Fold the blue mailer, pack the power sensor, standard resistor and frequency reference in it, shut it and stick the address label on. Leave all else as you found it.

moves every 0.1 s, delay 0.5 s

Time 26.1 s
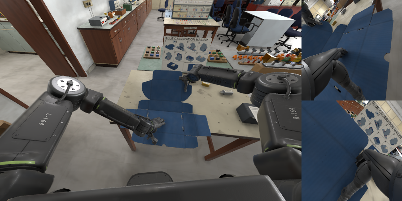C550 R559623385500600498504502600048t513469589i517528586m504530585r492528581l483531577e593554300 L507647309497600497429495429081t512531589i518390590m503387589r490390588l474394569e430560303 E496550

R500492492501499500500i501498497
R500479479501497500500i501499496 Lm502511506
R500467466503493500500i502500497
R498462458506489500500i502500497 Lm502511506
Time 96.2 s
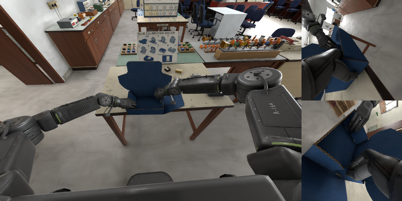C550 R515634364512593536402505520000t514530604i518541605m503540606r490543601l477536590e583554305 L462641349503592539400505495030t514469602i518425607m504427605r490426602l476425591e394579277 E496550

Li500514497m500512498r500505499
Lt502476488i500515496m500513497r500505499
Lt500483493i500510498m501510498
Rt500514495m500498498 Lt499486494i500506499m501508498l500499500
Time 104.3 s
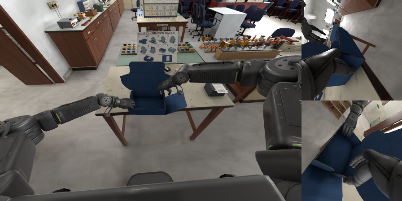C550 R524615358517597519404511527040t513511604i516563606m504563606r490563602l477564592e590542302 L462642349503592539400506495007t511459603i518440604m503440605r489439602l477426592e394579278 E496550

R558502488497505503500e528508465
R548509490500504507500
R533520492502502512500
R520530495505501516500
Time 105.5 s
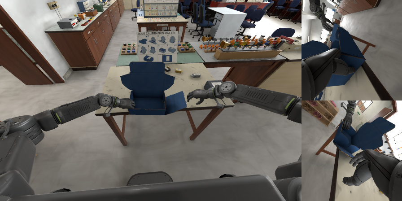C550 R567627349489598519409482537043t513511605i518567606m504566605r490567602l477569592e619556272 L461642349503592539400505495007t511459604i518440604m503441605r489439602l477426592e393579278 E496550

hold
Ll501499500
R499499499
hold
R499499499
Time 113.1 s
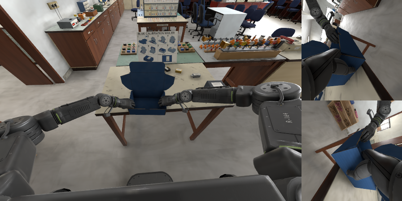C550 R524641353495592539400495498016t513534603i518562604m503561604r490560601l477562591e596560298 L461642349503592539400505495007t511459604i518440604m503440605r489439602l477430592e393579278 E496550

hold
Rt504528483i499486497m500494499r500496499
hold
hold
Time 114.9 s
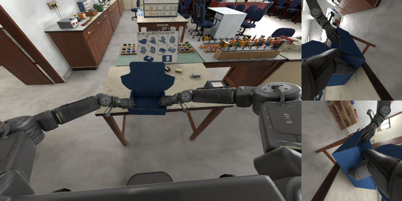C550 R524641353494592539400495498014t513535603i517562604m503561604r489559601l477562591e596561297 L461642349503592539400506495007t511459604i518440604m503440605r489439602l477430592e393579278 E496550

Ri500498500
Rt503509497m499500500 Lm500505498
Rt503508498
hold
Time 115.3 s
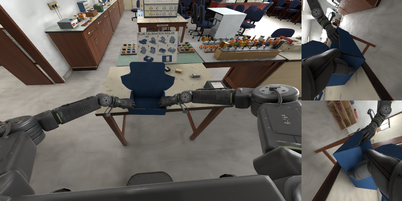C550 R524642354494592540400494498016t511534603i517563605m504562605r489560602l477562591e596563298 L461642349503592539400505495006t511459604i518440604m503440605r489439602l477430592e394579279 E496550

Lt503493498
Ri500499500
hold
R501511500t502507498
R501513500 Lt503493497
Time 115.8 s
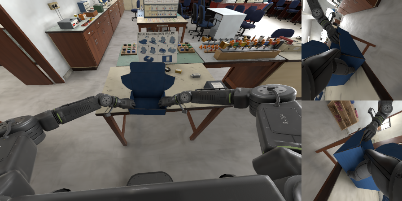C550 R524643354495592539400495499018t511532603i517563605m503562605r489560602l477562591e595563299 L462642350503592539400505495006t511459604i518440604m503440605r489439602l477430592e394579279 E496550

R501515500
R501516501
R501517501
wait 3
R501511501
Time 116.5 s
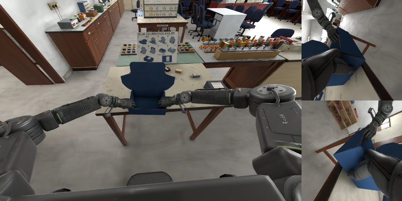C550 R524643354495592539400495499018t511532604i517563605m503562605r489560602l477562591e595563299 L462642350503592539400505495006t511459604i518440604m503440605r489439602l477430592e394579279 E496550

R501505501
R501500502
R501496501
R501495500t502509497i500497499m500499500l500499500
hold
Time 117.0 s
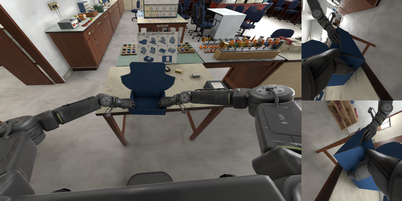C550 R524644354495592538400495499019t510532604i517563605m503562605r489560602l477562591e595564300 L462642350503592540400505495006t511459604i518440604m503440605r489439602l477430592e394579280 E496550

Rt500509497 Lm500504499
hold
hold
R500499499t500512496i500496500m500498500 Lm500505499
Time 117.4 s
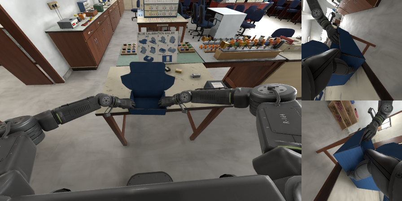C550 R524643354495592538400496499019t512532604i517563605m503562605r489560602l477562591e595562298 L462642349503592539400506495006t511459604i518440604m503440605r489439602l477430592e394579278 E496550

Rt502523489i500490498m500495498r501497500l500499500
Rt504532482i500484496m501492498r501496499 Lt502493498
Ri500484496r501495499
Rt504532481i500484496m500492498l501498500
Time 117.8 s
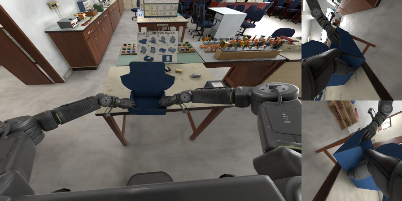C550 R524642353496592539400496499018t512532604i517563605m503562605r489560602l477561591e596561298 L462642349503592539400506495006t511459604i518440604m503440605r489439602l477430592e394579278 E496550

Lt502493497
Rt503531481m500493498
Rr500496499
hold
hold
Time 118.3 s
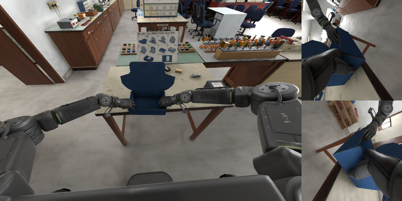C550 R524642353496592539400496499014t512534604i517561605m504560604r490559602l476560591e595561298 L462642349503592539400506495006t511459604i518440604m503440605r489439602l477430592e394579278 E496550

R498498499
hold
hold
R498499498
hold
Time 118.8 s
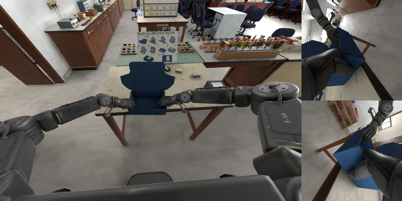C550 R524642353496592539400496499013t512534604i518560605m504560604r490558602l477559591e595561298 L462642349503592539400506495006t511459604i518440604m503440605r489439602l477430592e394579278 E496550

hold
R498501498t501526487i500491498m500496499l500501500
R498504498t500521490i500494499m500498500r500497500
R498505498t499518492i500496499m500499500r500498500
R498507498t499515493i500497499
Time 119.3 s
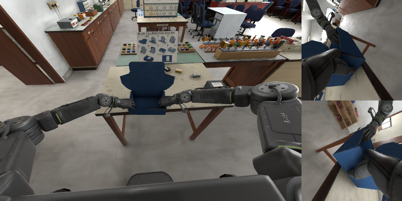C550 R524642354496592539400496499013t512534604i518559605m504559604r490558602l477559591e595561298 L461642349503592539400506495007t511459604i518440604m503441605r489439602l477430592e393579277 E496550

R498509498t499514495i500498500m500500499
R498510498t499513495i500499500e498507500
R499510499t500512495m500501500r500499500
Rt504512496 Lm501504499
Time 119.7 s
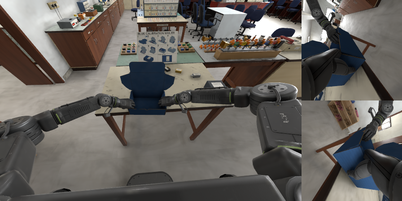C550 R523643354496592539400496499014t512533604i518559605m503559605r490558602l477559591e595562298 L461642349503592539400506495007t511459604i518440604m503441605r489439602l477430592e393579278 E496550

R499510500t504511496
hold
hold
R499512499t503511497
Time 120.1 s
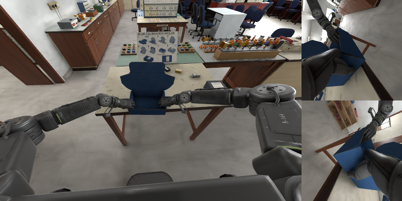C550 R523643354495592539400495499015t510532604i518560605m503560604r490558602l477559591e595563299 L461642349503592539400505495007t511459604i518440604m503441605r489439602l477430592e394579279 E496550

R500513499i500499500
R500515499
R501517500
hold
Rt504511496
hold
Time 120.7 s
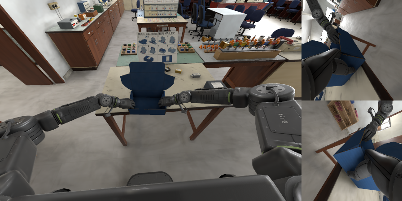C550 R523643354495592539400495499016t510532604i518560605m503560604r490558602l477559591e595563299 L461642350503592539400505495007t511459604i518440604m504441605r489439602l477430592e394579279 E496550

hold
R501511500
R501506500t504511497 Lt503493498
R501500501
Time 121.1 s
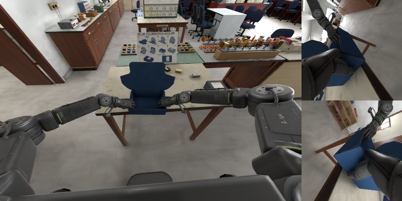C550 R523643355495592538400495499016t510531604i518560605m503560604r489558602l477559591e595564300 L462642350503592540400506495007t511459604i518440604m504441605r489439602l477430592e394579279 E496550

R500496500
R500496499
Rt501510496
Rt500509497i500500499
Rt499507498i500501500r500499500
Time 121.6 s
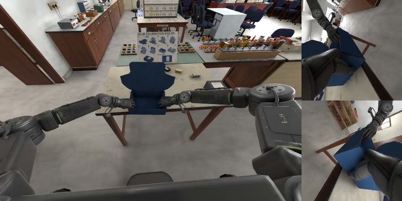C550 R523643354495592538400495499016t510531604i518560605m503560604r489558602l477559591e595563299 L462642349503592540400506495006t511459604i518440604m504441605r489439602l477430592e394579279 E496550

Rm500501500
Rt501508497
Rt501505498i500501500r500500499
Rt501506498
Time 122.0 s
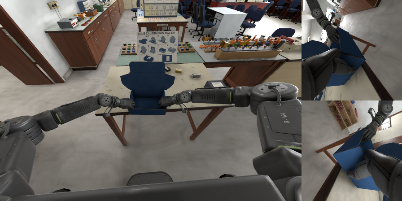C550 R523642353496592538400496499016t512532604i518560605m503560604r490558602l477559591e595561298 L461642349503592539400506495006t511459604i518440604m504441605r489439602l477430592e393579278 E496550

Rt501512496i500497500m500499500
Rt502517494i500494499m500497500r500499500
hold
Rt502518492i499494498m500497499l500499500
Rt502521490i499492498m500496499r500498500
Rt503525488i499491498r500497499
Ri500491498m500496499
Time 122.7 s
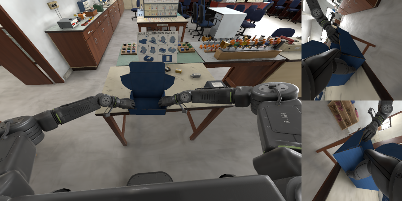C550 R524642353496592539400496499017t513532604i518561605m503561604r489558601l477559591e595561298 L462642349503592539400506495006t511459604i518440604m504440605r489439602l477430592e394579278 E496550

Rt503524488r500497499
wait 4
R499498498 Lt503492497
hold
hold
Rt502524488
Lt502493497
hold
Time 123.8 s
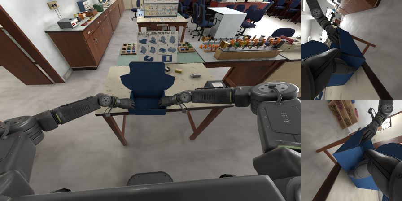C550 R524642353496592539400496499013t513533604i518559605m503559604r489558602l477558591e595561298 L461642349503592539400506495006t511459604i518440604m504440605r489439602l477430592e393579278 E496550

hold
R498499498
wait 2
Rt503526487i500490498
Rt503529484i500489497m500495498r501496499
Rt504532482i500487497m500494498
Rt504533480i499486496
Rr500496499
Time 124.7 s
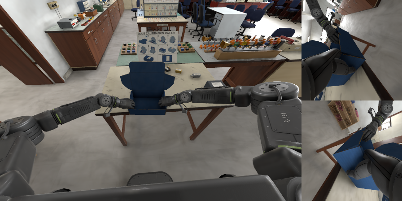C550 R523642353496592539400496499013t513533604i518559605m503559604r489558602l477558591e595561298 L461642349503592539400506495007t511459604i518440604m504440605r489439602l477430592e393579277 E496550

hold
Ri500488496
hold
hold
hold
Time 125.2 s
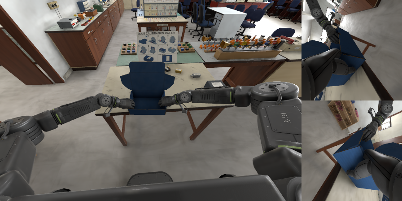C550 R524642353496592539400496499012t513534604i518558605m503558604r490557601l477558591e595561298 L461642349503592539400506495007t511459604i518440604m504440605r489439602l477430592e393579277 E496550

hold
Rt505532480
hold
hold
R498502498t503526486i500492498m501497499
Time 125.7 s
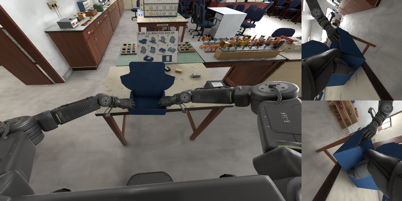C550 R524642353496592539400496499011t513534604i518557604m503557604r489556601l477558591e595561298 L461642349503592539400506495007t511459604i518440604m504441605r489439602l477430592e393579277 E496550

R499505498t502522490i500495499m501499500r500498500
R499508498t502518492i500497499
R499510498t502516493i500498500m500501500
R499511498t502515494i500499500r500499500
Rt502513495r501500500
Rt502512495
Rt503512496i500499500 Lt503492497
Rt503511496r500499500
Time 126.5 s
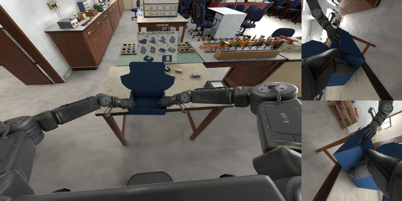C550 R524643354496592539400496499012t512533604i518558604m504558604r489556602l477558591e595562298 L461642349503592539400506495007t511459604i518440604m504440605r489439602l477430592e393579278 E496550

hold
Rm500501500
hold
R500510499i499500500
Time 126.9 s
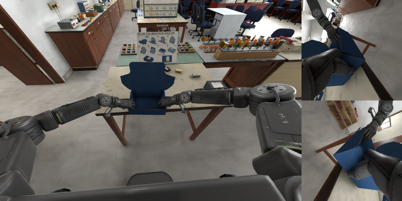C550 R523643354496592539400496499013t511533604i518558605m504559604r490557602l477558591e595563299 L461642350503592539400506495006t511459604i518440604m504440605r489439602l477430592e394579279 E496550

R500512500t503511497
R501514500
R501516500
R501517500 Lm499505498
Lt504493497
hold
Lm500505499
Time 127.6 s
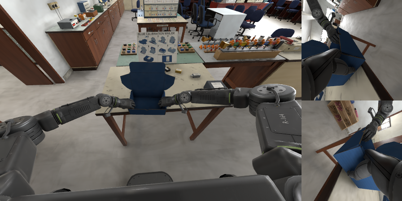C550 R523643354495592538400495499015t511532604i517559605m504560604r490557602l477558591e595563299 L461642350503592540400506495006t511459604i518440604m504440605r489439602l477430592e394579279 E496550

hold
hold
R501510501
R501505501e501501499
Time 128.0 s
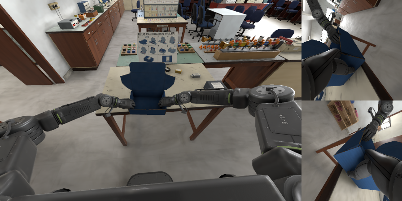C550 R524643354495592538400495499015t510532604i517559605m504560604r490557602l477558591e595564300 L462642350503592540400506495006t511459603i518440604m503440605r489439602l477430592e394579280 E496550

R501500501e502497499
R501496500e502496499
R500495499e503498498
R500496499t501510496e503499498
Rt500509497i501500500r499500500l500501500
Rt501510496
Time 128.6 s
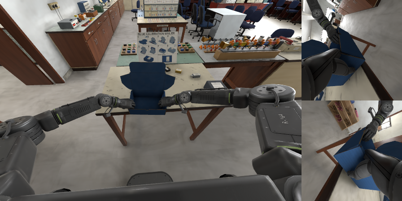C550 R524643354496592538400496499015t510532604i517559605m504560604r490557602l477558591e595563299 L462642350503592540400506495006t511459603i518440604m503440605r489439602l477430592e394579279 E496550

hold
hold
Rt501508497i500499500r501500500 Lt502493498
Rt500500499m500499501
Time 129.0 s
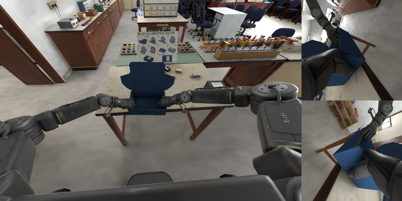C550 R524642353496592539400496499015t513532605i517559605m504560604r490557602l477558591e595561298 L462642349503592539400506496006t512459603i518440604m503440605r489439602l477430592e394579278 E496550

Rt500491500r501501500
Rt499489500r500501500l500501500
Rt499488500i500499500m500499500
Rt500494500
R499500500500500499500
R497498502500500496500
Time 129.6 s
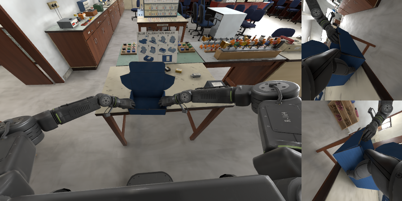C550 R524642353496592539400496499015t513532604i518559605m504559604r490558602l477559591e595560298 L462642349504592539400506496006t511459604i518440604m503440605r489439602l477430592e394579277 E496550

R496497505500499493500
R495496506500499492500
R497497506500500493500
R498498503500500495500
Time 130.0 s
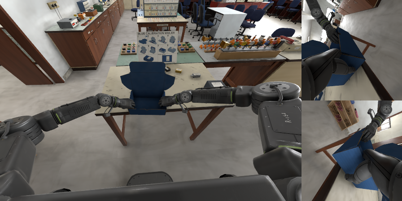C550 R524641353495592539400495498026t512521604i518559605m504558605r490558602l477560591e596561298 L461642349503592539400506495006t511459604i518440604m503440605r489439602l477430592e394579278 E496550

hold
Lt502493497
hold
hold
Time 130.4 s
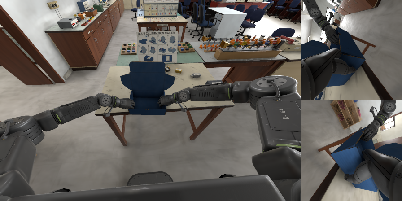C550 R523641354500592539400501498025t513520604i518558605m504558605r490558602l477560591e592556301 L461642349503592539400506495007t511459604i518440604m503441605r489439602l477430592e394579278 E496550

hold
R500500500
hold
R501500500
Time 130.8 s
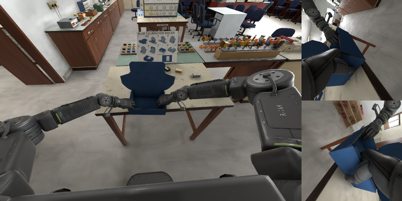C550 R522640355504592539400506498025t513520604i518558605m504558605r490558602l477560591e589553303 L462642349503592539400506495006t511459604i518440604m503441605r489439602l477430592e394579278 E496550

hold
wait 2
Rt501506500i500494500m500494500r500494500
Rt502520497i500486496m500487495r500486495
Rt503523495i500486496m500486494r500486495
